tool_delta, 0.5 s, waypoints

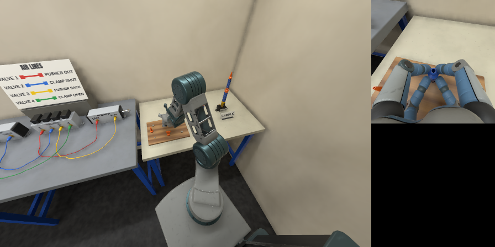R -153 672 661, -39 63 67, 83 55 -3, 21, tips 0 -20 156, 20 0 156, 0 20 156, -20 0 156. Base. Camera 742, 0 74 67, 100 0 0

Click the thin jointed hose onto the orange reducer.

R549467450496502502485t500524486i464500475m500464475r536500475 B500500500
